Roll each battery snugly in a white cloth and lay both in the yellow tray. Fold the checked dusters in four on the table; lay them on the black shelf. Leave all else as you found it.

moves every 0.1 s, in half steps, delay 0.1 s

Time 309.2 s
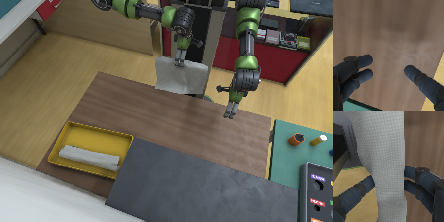C562 R516687422492597475470474408036t500474645i512526647m488527647e437620454 L568701360491596474529528592045t500532646i512469647m488470647e581621440

R504542510516504494500
R500534500512500496500
R500522498
R500510498504500498500
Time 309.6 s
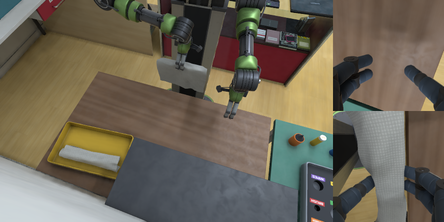C562 R517694424494599484467483407036t500474645i512526647m488527647e439621456 L568701360491596474529528592045t500532646i512469647m488470647e581621440

hold
hold
hold
hold
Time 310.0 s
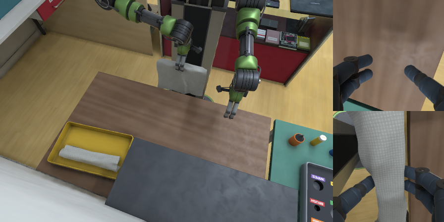C562 R517695424495599485467484407036t500474645i512526647m488527647e440621456 L568701360491596474529528592045t500532646i512469647m488470647e581621440

hold
hold
hold
hold
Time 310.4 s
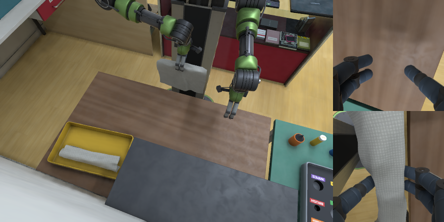C562 R517695424495599485467485407036t500474645i512526647m488527647e440621457 L568701360491596474529528592045t500532646i512469647m488470647e581621440

hold
hold
hold
hold
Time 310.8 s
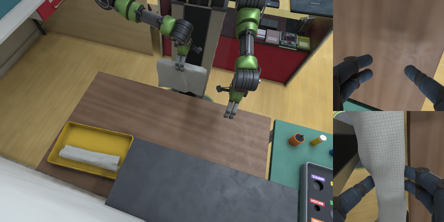C562 R517695424495599485467484407036t500474645i512526647m488527647e440621457 L568701360491596474529528592045t500532646i512469647m488470647e581621440

hold
hold
hold
hold
